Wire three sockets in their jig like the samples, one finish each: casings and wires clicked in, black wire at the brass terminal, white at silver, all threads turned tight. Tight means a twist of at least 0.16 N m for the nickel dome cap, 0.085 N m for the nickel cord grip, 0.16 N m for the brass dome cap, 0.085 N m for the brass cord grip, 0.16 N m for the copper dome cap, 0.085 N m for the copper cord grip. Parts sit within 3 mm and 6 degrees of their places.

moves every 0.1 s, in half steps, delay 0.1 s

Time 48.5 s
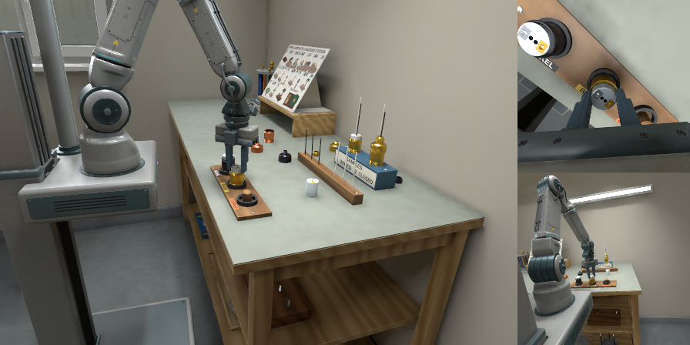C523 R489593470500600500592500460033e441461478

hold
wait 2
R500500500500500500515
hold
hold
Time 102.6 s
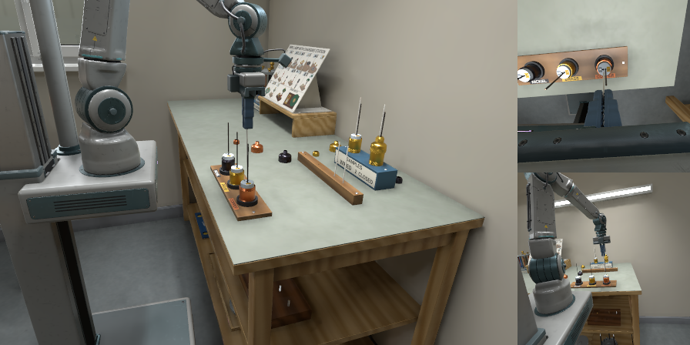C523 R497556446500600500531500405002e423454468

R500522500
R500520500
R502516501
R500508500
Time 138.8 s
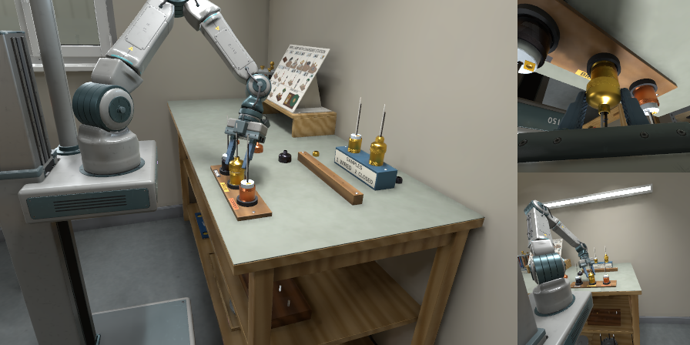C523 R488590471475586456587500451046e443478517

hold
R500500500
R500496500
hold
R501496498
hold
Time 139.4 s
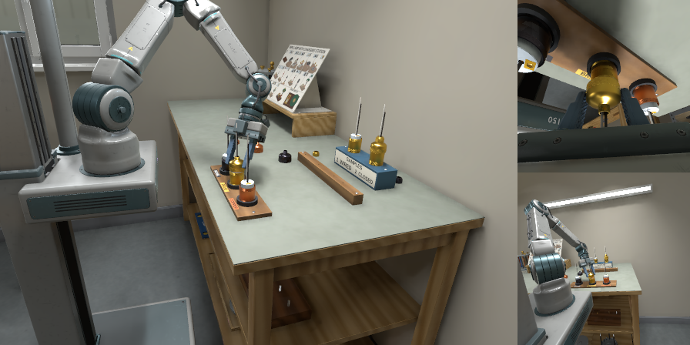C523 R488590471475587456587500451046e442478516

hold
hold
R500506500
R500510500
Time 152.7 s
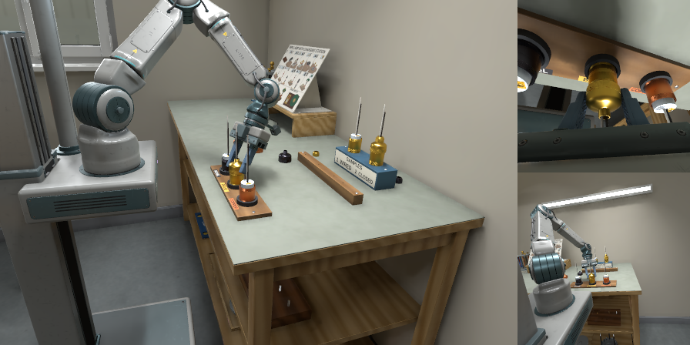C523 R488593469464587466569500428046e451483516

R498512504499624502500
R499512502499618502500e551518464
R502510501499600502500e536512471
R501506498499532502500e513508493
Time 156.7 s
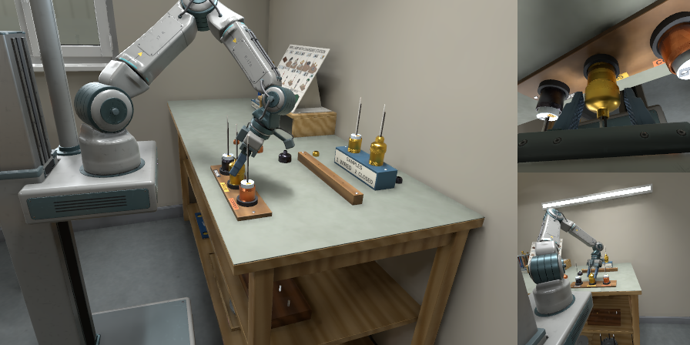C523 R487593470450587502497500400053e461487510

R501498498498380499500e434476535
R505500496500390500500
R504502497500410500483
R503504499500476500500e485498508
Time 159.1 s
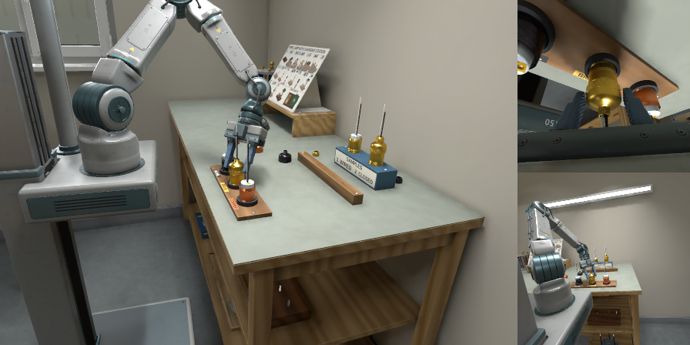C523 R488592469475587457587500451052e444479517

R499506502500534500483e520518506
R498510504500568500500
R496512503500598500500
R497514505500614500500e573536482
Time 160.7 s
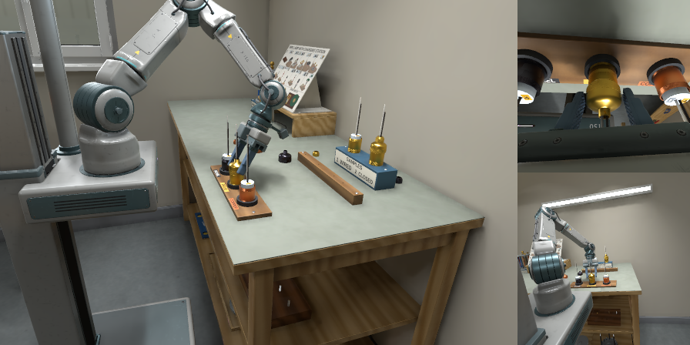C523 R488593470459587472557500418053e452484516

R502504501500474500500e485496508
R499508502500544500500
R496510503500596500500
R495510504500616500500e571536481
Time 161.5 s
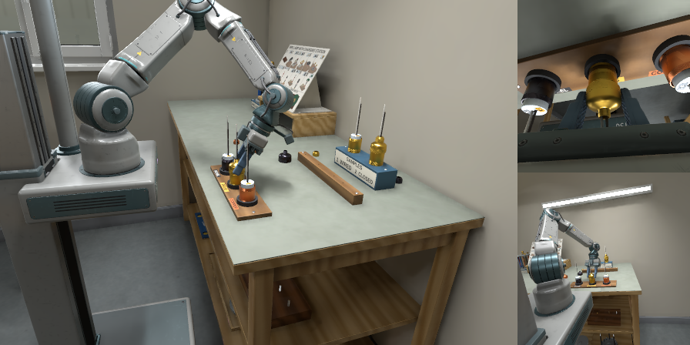C523 R488593470450587498504500400046e460487511

R500506500500532500500e512504490
R500502496500458500510
R498500495500406500507
R500498496500388500500e452488538
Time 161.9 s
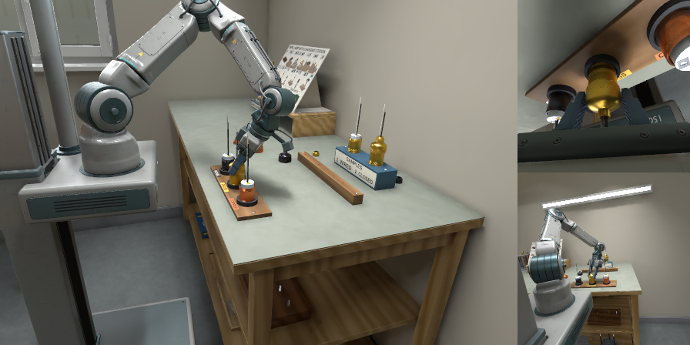C523 R487593471452587511479500402056e463487509

R502496496498380499500
R502498496498380499500
R504500497500388500500e431472522
R504502497500410500483
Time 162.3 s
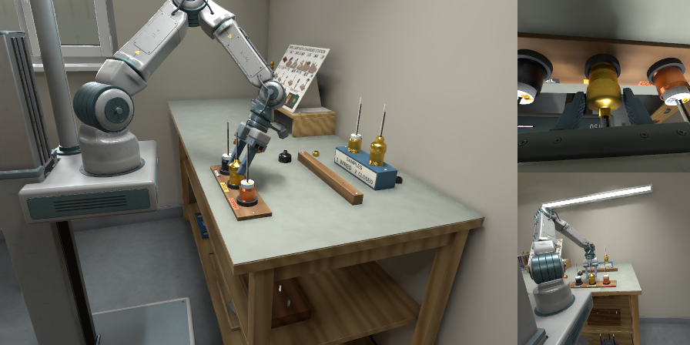C523 R488593470459587472557500418053e452483516

R503504499500476500500
R497508501500544500500
R496510503500594500500e560534494
R495510504498616499500e571538486
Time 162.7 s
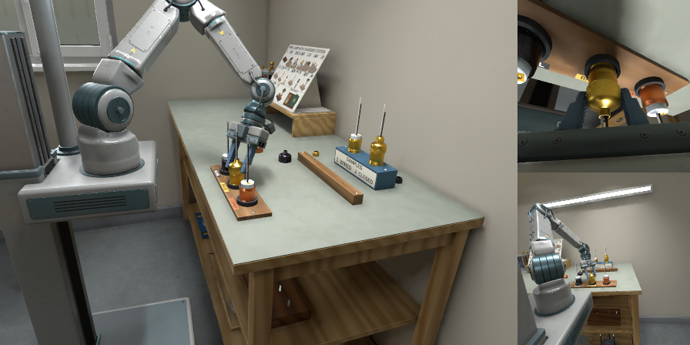C523 R488593469469587461579500439046e448482517

R497512505500626500500e570534474
R498512504500626500500e564524464
R500512504499620502500e551518464
R501510503499600502500e538510468
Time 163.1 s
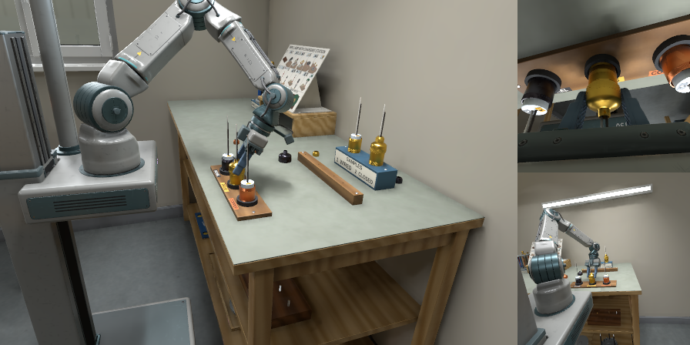C523 R487593470451587498504500400046e460487511

R500506500499532502500e512506490
R499504497500458500510
R498500495500406500507e469498533
R500500496500386500500
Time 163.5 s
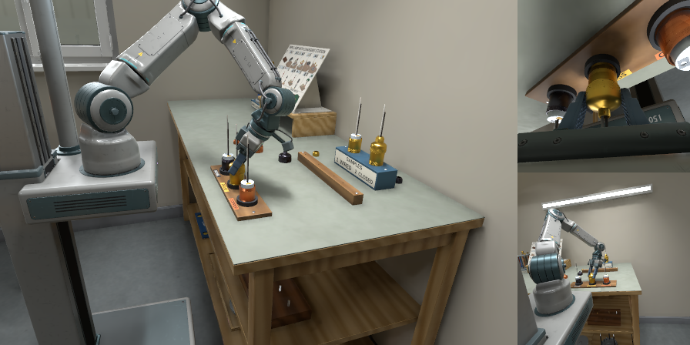C523 R488593471453587514471500404046e463487509

R502498496498380499500
R502498496498380499500e434474530
R503498495500390500500
R504500497500410500483
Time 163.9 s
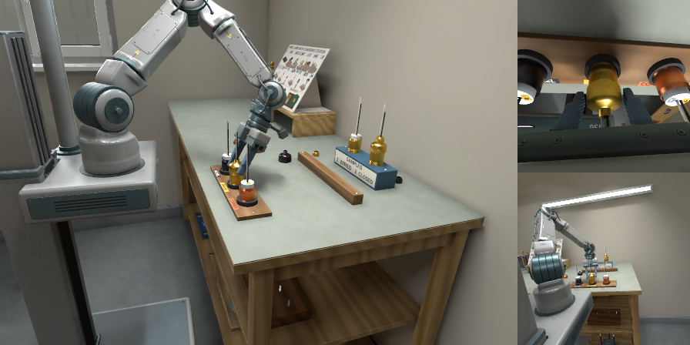C523 R488593470459587472557500418053e452483516

R503504499500476500500e485498508
R496508503500544500500
R495510504500596500500
R495512504500616500500e574536481
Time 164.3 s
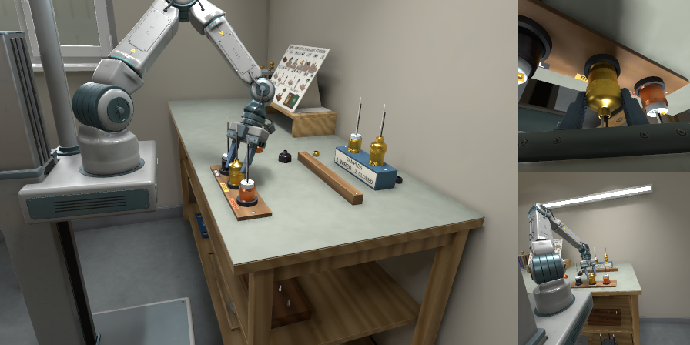C523 R488593469470587460579500439046e448482517

R497512505500624500500e573534473
R498512504499624502500e563526468
R498512504499620502500e551518464
R501512503499600502500e537510470
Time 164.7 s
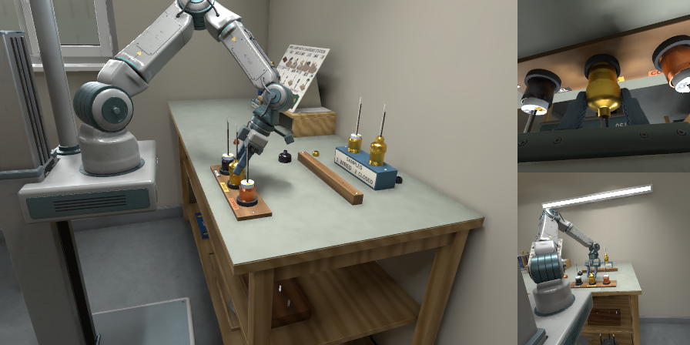C523 R488593470450587498504500400046e460487511

R500508500500532500500e514506491
R499504497500458500510e490502515
R498502495500406500507
R498500495500388500500e453490536
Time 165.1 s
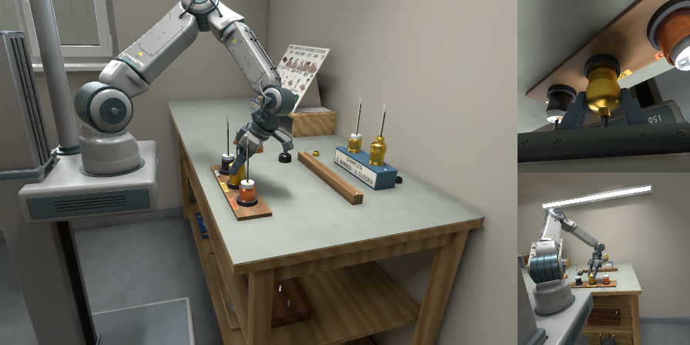C523 R488593471453587514472500404046e463487509

R501496494500380500500
R502498496498380499500
R504498497500390500500e433470523
R503500499500412500483
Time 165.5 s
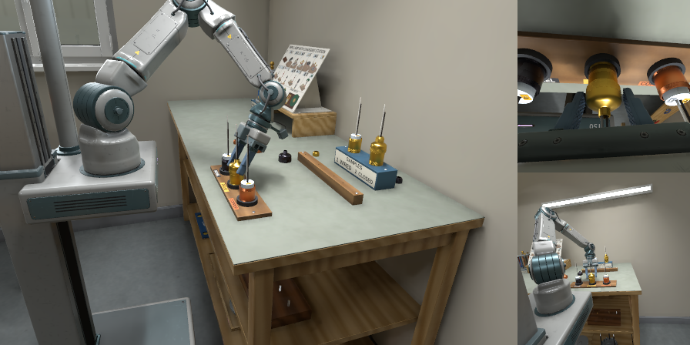C523 R488593469459587472557500418053e452483515

R503504499500476500500
R496508503500544500500
R495510504500594500500e561534492
R495512504500616500500e570538483
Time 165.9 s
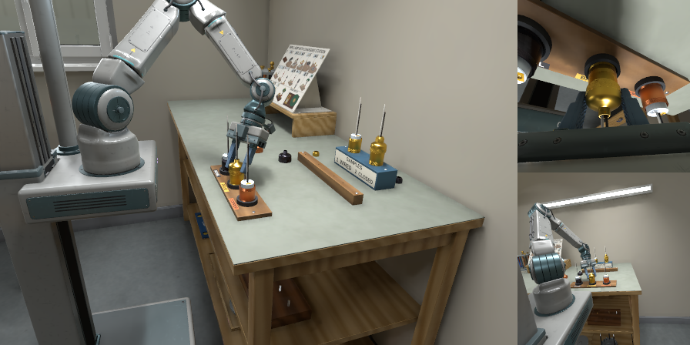C523 R488593469467587463575500434045e448482517

R497512505500624500500e571534472
R497512505500626500500e564526466
R500512504499620502500e551518464
R501512503499600502500e538510468
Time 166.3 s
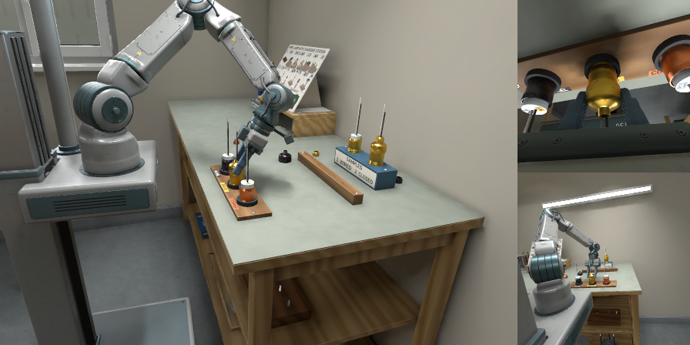C523 R487593470451587498504500400045e460487512

R500508500500530500500e512506490
R500504496500458500510e489502517
R498502495500406500507
R500498496500388500500
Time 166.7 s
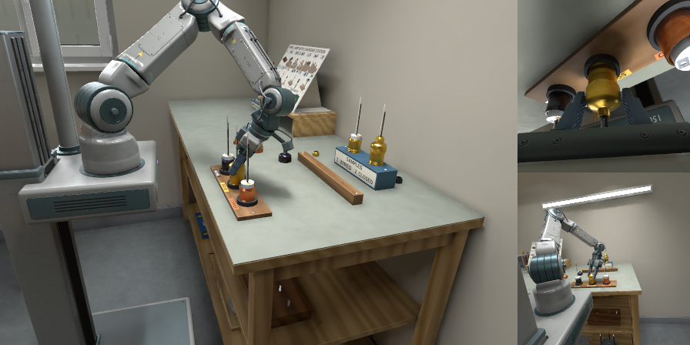C523 R487593471452587510479500402055e463487509

R502496496498380499500e440480536
R502498496498380499500
R502500496500390500500e432472525
R504500497500406500500
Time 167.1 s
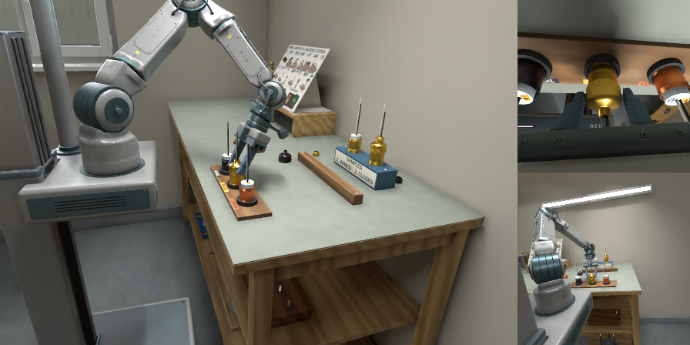C523 R488593470459587471557500418052e452484516

R504500497500442500500
R502500501
hold
R500500500500500500500
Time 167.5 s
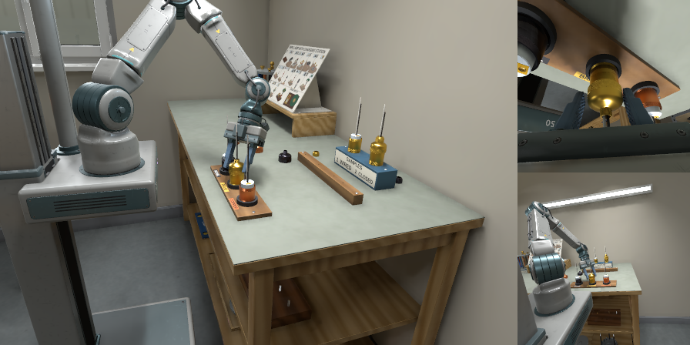C523 R488593469475587457587500451052e444480517

hold
hold
R500504500500534500483
R500508500500570500500e550530500
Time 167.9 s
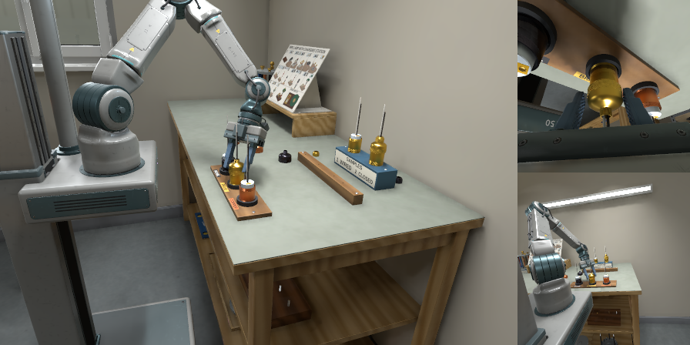C523 R488593469476587456587500451052e444480517

R495508502500600500500e566538492
R495510502500614500500e570538483
R496510503501622503500e572532471
R498510504501622503500e564524464
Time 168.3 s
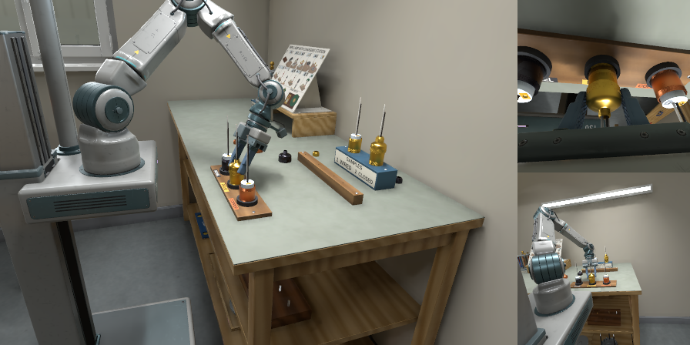C523 R488593470456587478544500410046e455485515

R498510504499616502500e550514461
R499510502500598500500e535508469
R498506499500530500500
R497502496500454500510
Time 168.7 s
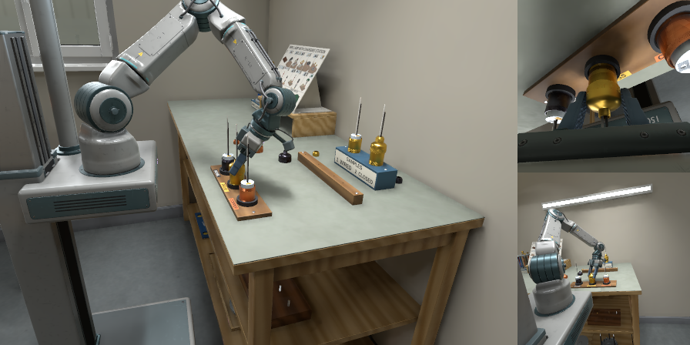C523 R488593471453587516467500405046e464487508

R498500495500402500507e468496530
R498498495500384500500
R502496496500378500500e439482538
R502498496500380500500
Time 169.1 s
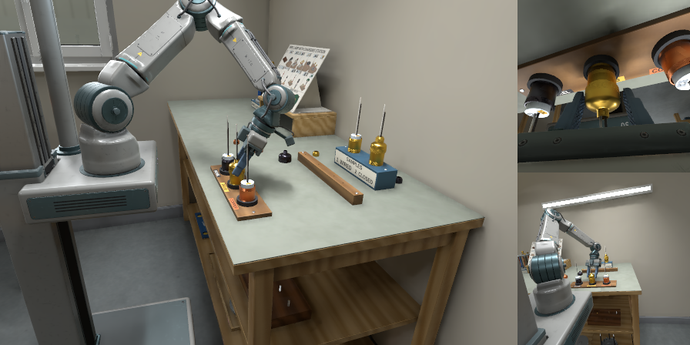C523 R488593470450587497507500400053e459486512

R502500496498390499500
R504502497501410498483e442472515
R503504499500474500500
R499508502500544500500
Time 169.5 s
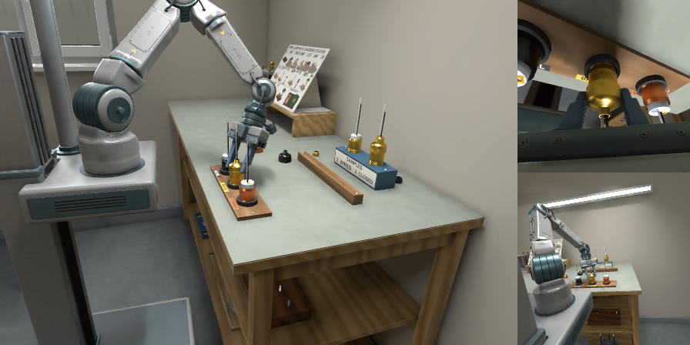C523 R488593469471587460581500441046e446481517

R496510503500596500500
R497510505500616500500e570534479
R497512505500624500500e571534472
R500512504500624500500e562526465
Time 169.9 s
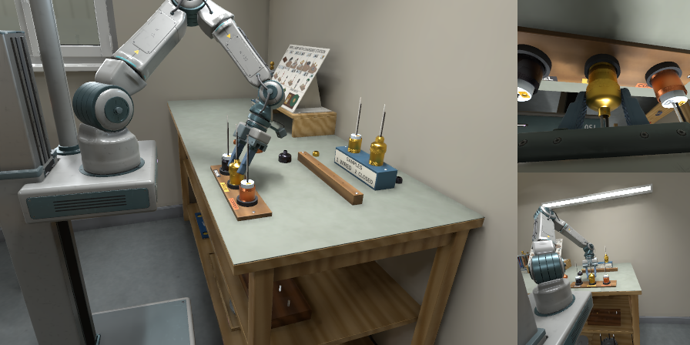C523 R488593470458587473554500416046e455485515

R500512504500620500500e552518462
R501510503500600500500e538510468
R502508501500532500500e514506491
R500504496500458500510e490502515
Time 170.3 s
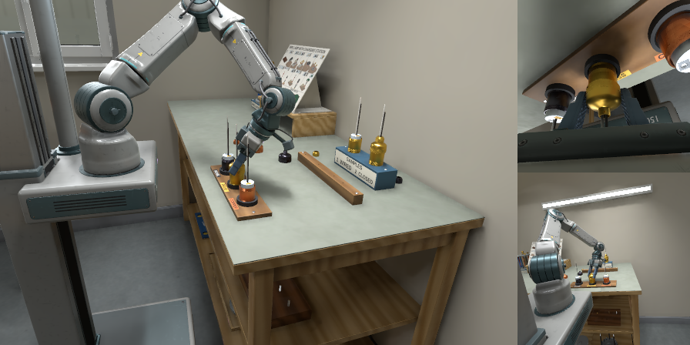C523 R488593471453587516468500405046e464487508

R501502494500406500507
R500496496500386500500
R502496496501380498500e440478536
R502498496501380498500
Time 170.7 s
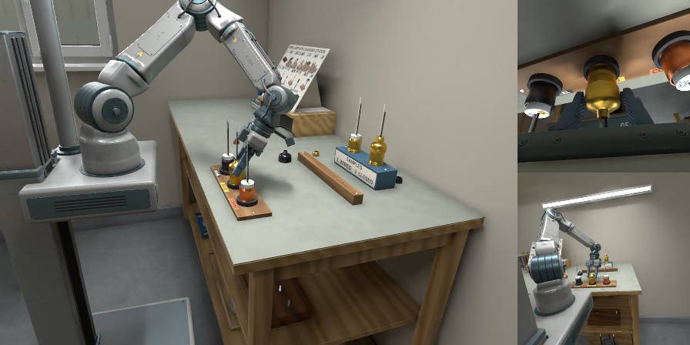C523 R488593470451587491518500402053e459486512

R504500497498390499500
R504500497498410499483
R501504498500476500500e485498508
R497508501500544500500
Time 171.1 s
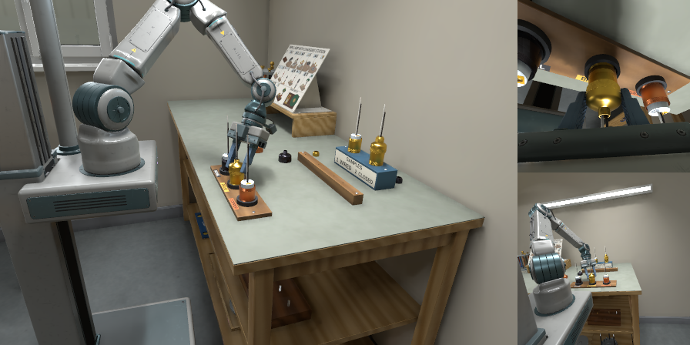C523 R488593469468587462577500436046e446480517

R496510503500596500500
R496510503500616500500e573536482
R498512504500624500500e573534473
R498512504499624502500e563526468
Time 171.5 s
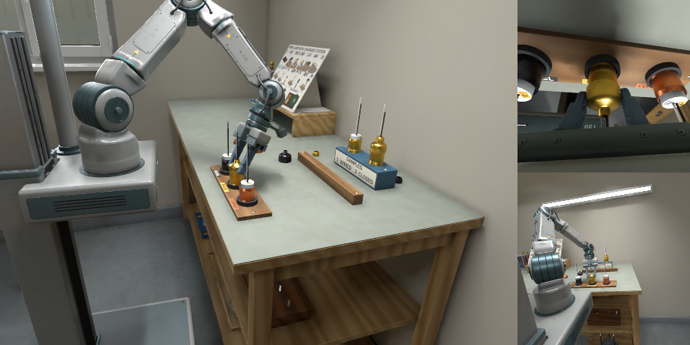C523 R488593470458587473554500416046e455485515

R500512504499620502500e552518462
R501510503499600502500e537512470
R500508500500532500500e514506491
R499504497500458500510e490502515
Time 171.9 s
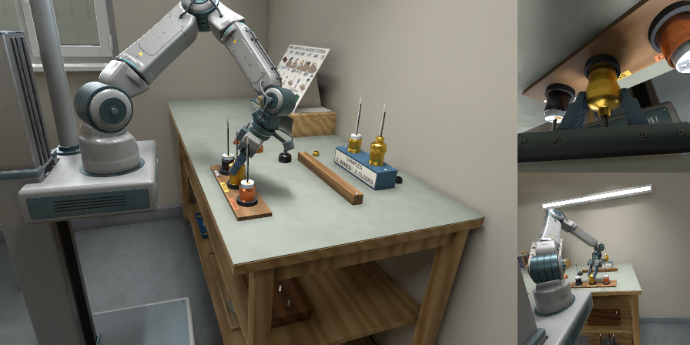C523 R488593471453587516469500405046e464487508

R498502495500406500507
R501500494500386500500e453490536
R501500494500380500500
R503500495500382500500
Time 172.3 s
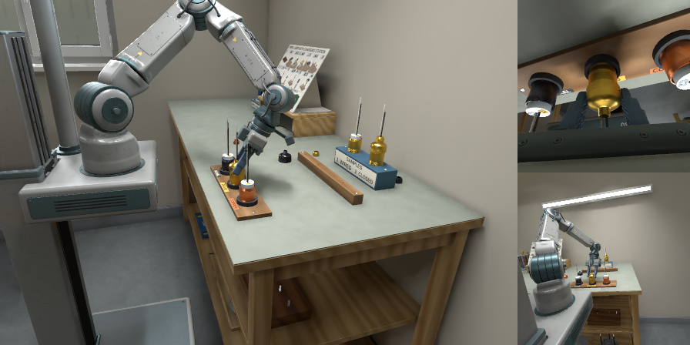C523 R488593470451587491518500402046e459486513

R503500495501390498500e434470521
R503500499501412498483
R500504500500476500500
R499508502500544500500
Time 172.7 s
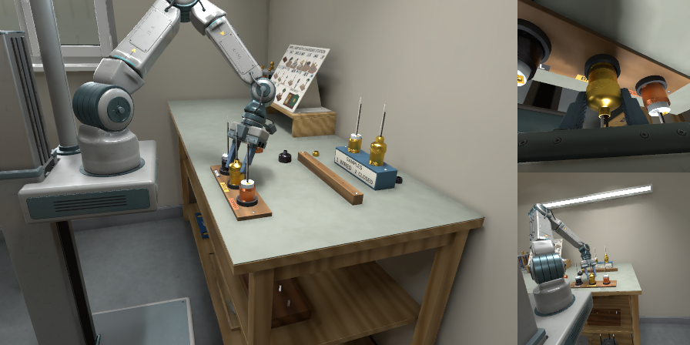C523 R488593469471587460581500441045e446481518

R496510503500594500500e562534490
R498510504500616500500e571538481
R498510504499626502500e571534472
R500512504500624500500e564526464
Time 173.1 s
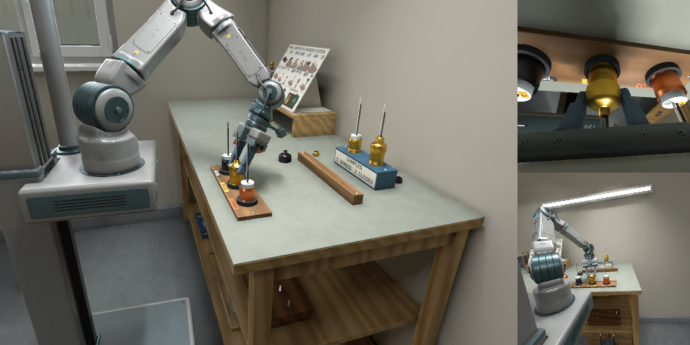C523 R488593470458587473554500416045e455485515

R500512504500618500500e552518462
R503510504499600502500e538512468
R503506499499532502500e515506490
R502502496500458500510
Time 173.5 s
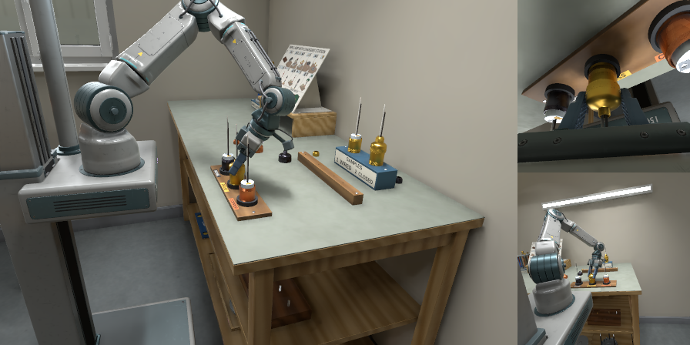C523 R488593471453587515469500405045e464487508

R501500494500406500507e470498531
R501500494500388500500
R502498496500380500500e442482537
R502498496500380500500
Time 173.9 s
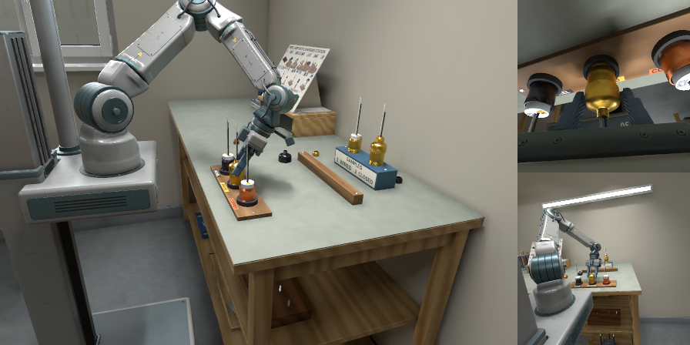C523 R488593470451587491518500402052e459487513

R502500496500390500500e433472523
R504500497500410500483
R502504501500474500500
R499508502500544500500
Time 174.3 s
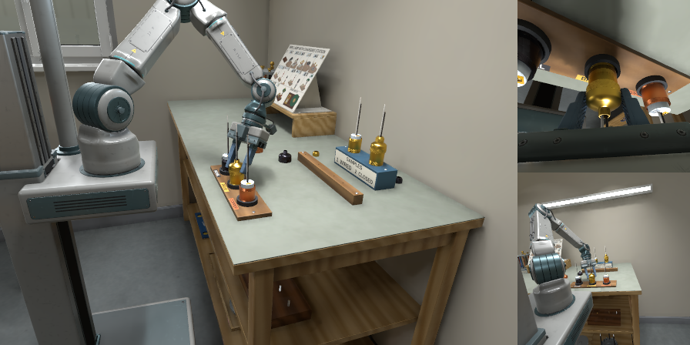C523 R488593469471587460581500441046e446481517

R498510504500596500500e560534494
R498510504498616499500e571538486
R498510504500626500500e570534474
R500510504500626500500
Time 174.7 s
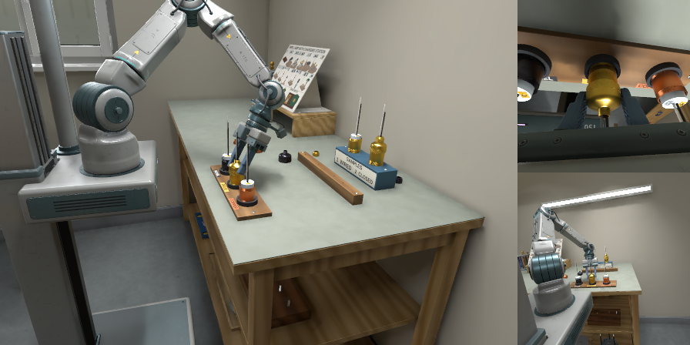C523 R488593470458587473554500416046e455485515

R502510505499620502500
R503510504499600502500
R503506499500532500500e513508493
R502502496500456500510
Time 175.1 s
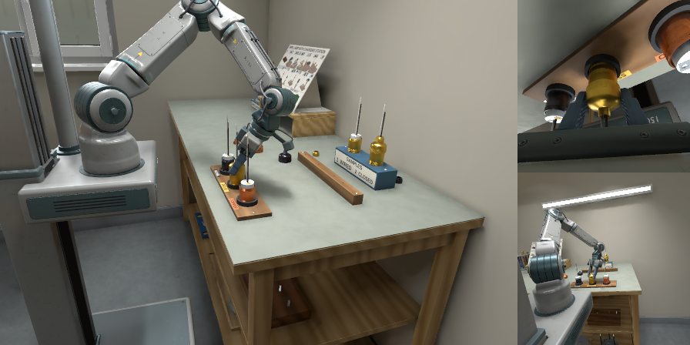C523 R488593471453587516468501405046e464487507

R501500494498406499507
R500498496500388500500e453488536
R500496496500380500500
R502498496500380500500e432474534
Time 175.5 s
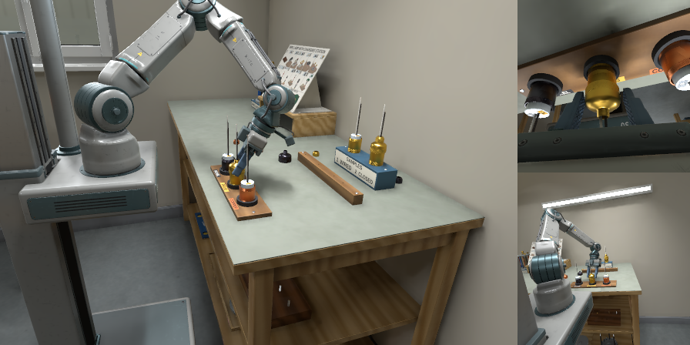C523 R488593470451587496507500400053e459486512

R505500496499390497500
R504500497499406497500
R503500499500442500500
R500500500500476500500
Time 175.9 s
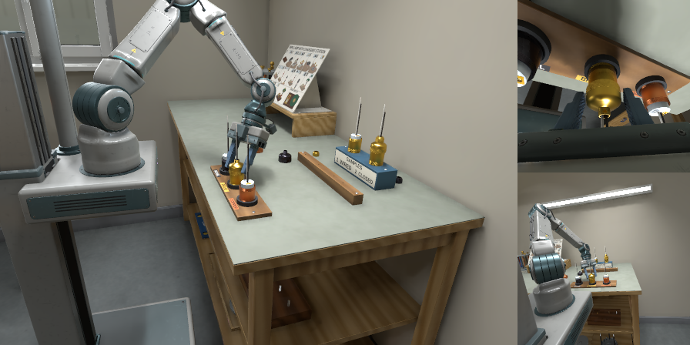C523 R488593469469587462577500436053e446481517

hold
R500500500
hold
R501502498499520502488
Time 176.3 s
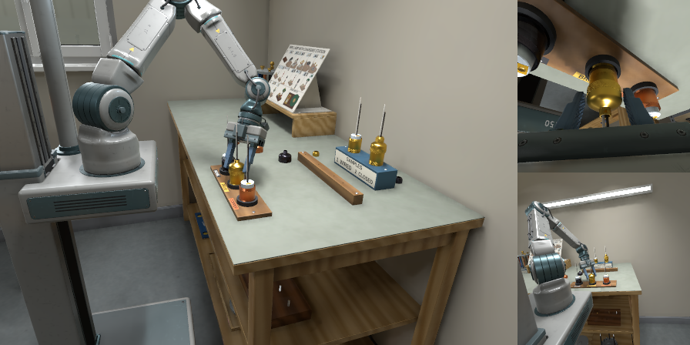C523 R488593469476587457587500451053e444479517

R498506499499552502500e538526505
R499508502499584502500
R498510504500608500500
R498510504500620500500e571534477
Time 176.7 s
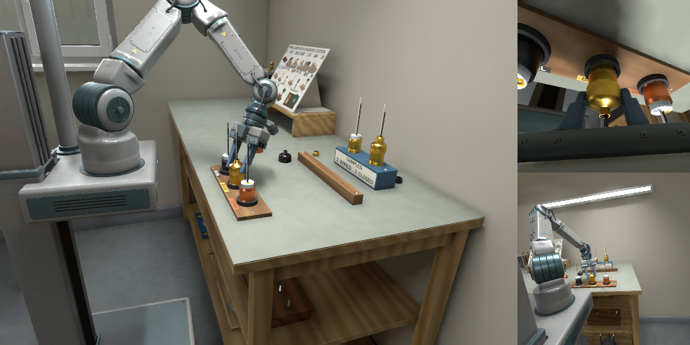C523 R488593469466587463574500433046e450483517

R500510504500622500492e563530470
R500510504498618499500e554522467
R503510504498612499500e541512465
R502508501
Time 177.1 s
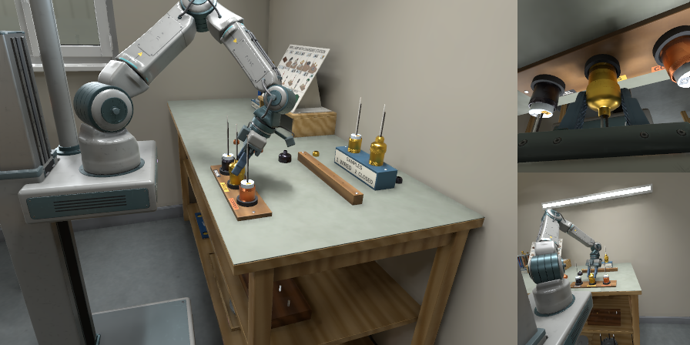C523 R488593471450587504492500400046e462488511

R501504498498488499500
R500502496498422499510
R501500494498388499507e457492538
R501498494500382500500
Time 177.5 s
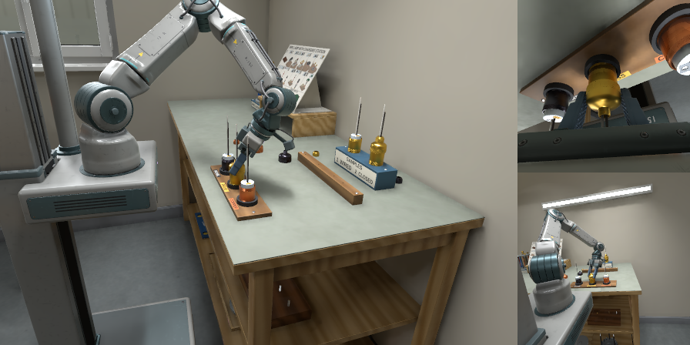C523 R488593471450587506487500401054e462487510

R502496496500390500500e441480534
R501500498501438498488
R500506500500510500500
R499510502500574500500
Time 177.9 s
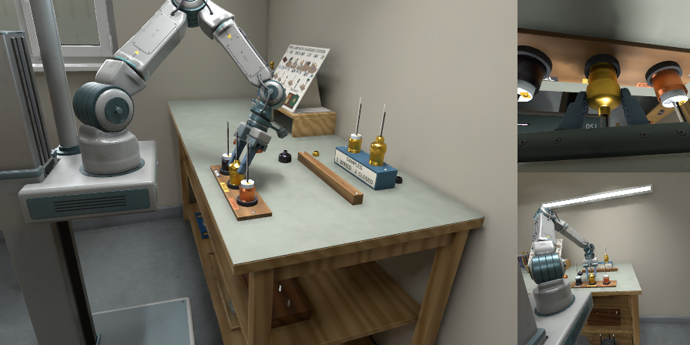C523 R488593470457586474552500415046e453484516

R498512504500610500500e560526473
R500512504500622500492e556524467
R501512503499618502500e546516465
R502512501499590502500e531508471
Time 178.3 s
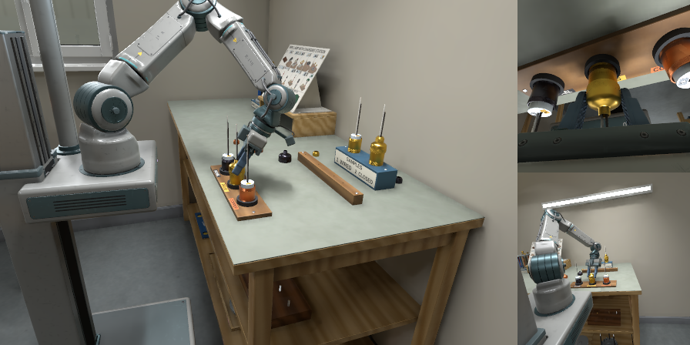C523 R488593470450587498505500400046e462488511

R502512501497548501500
R501512498498518499500
R501512498
hold
